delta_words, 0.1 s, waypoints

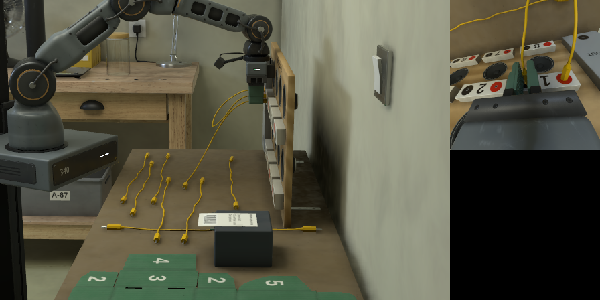R 86 362 1991, 1 100 0, 1 0 100, 11. Base. Camera 568, 0 25 97, 100 -1 0

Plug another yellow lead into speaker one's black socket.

R right 0 tipaway 0 open 12 B500500500
